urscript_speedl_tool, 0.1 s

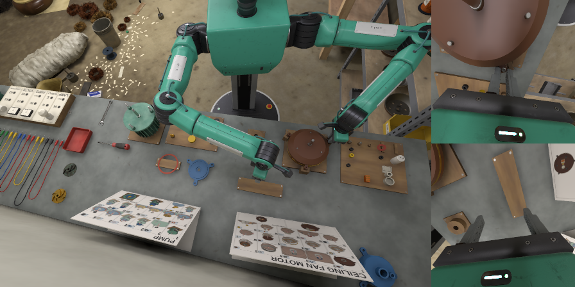R 89 876 229, 0 100 0, -38 0 -93, 80. L 429 958 394, -1 100 0, 18 0 98, 12. Base. Camera 1810, -11 92 38, 99 12 0

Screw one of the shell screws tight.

speedl(in_tool([0.000, 0.000, 0.000, 0.00, 0.00, 0.00]), a=5) # right
rq_move(69) # right
speedl(in_tool([0.005, 0.009, 0.000, 0.00, 0.01, -1.74]), a=5) # left
rq_move(202) # left
set_base([0.000, 0.000, 0.00])
